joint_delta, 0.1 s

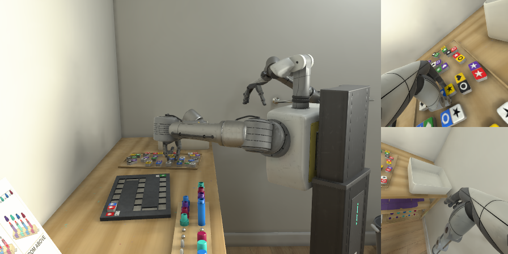R joints 42 82 -2 123 82 -98 44, 547 -424 1060, 0 0 -100, 100 0 0, 104, tips 9 -10 133, 25 112 135, 7 113 135, -11 113 131. L joints 84 32 -81 94 56 -99 119, 716 52 821, 0 0 -100, -77 -64 0, 10, tips 16 -33 134, 16 -70 135, 7 -47 78, -11 -43 69. Torso joints 552. Base. Camera -593 1269 1349, 68 -70 -20, -72 -69 -2

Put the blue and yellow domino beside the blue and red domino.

L502501503503502497500490t501487496i502513496m500500497r500500497 B500500500
